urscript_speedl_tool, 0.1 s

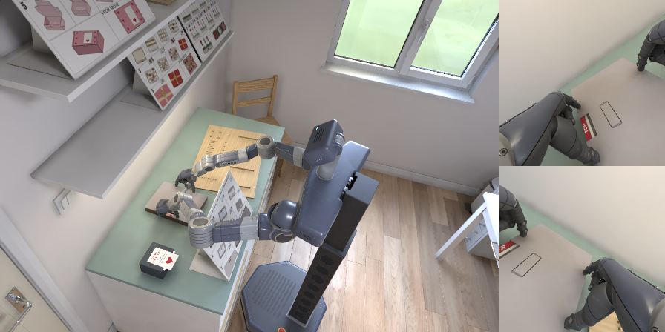R -219 1374 1176, -6 99 -11, -94 -1 34, 61, tips 15 -5 124, 15 98 126, 6 44 74, -9 40 66, -21 39 60. L -281 1374 1008, 3 99 12, 94 1 -34, 61, tips 15 5 124, 15 -98 126, 6 -44 74, -10 -40 66, -21 -39 59. Base. Camera 1422, 7 70 71, 100 -9 0

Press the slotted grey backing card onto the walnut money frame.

speedl(in_tool([-0.006, 0.000, 0.016, 0.00, 0.00, 0.00]), a=5) # right
rq_move(95) # right
set_thumb([0.000, 0.000, 0.000]) # right
set_index([0.000, 0.000, 0.000]) # right
set_middle([0.000, 0.000, 0.000]) # right
set_ring([0.000, 0.000, 0.000]) # right
set_little([0.000, 0.000, 0.000]) # right
speedl(in_tool([-0.002, 0.001, 0.019, 0.00, 0.00, 0.00]), a=5) # left
rq_move(95) # left
set_thumb([0.000, 0.000, 0.000]) # left
set_index([0.000, 0.000, 0.000]) # left
set_middle([0.000, 0.000, 0.000]) # left
set_ring([0.000, 0.000, 0.000]) # left
set_little([0.000, 0.000, 0.000]) # left
set_base([0.000, 0.000, 0.00])
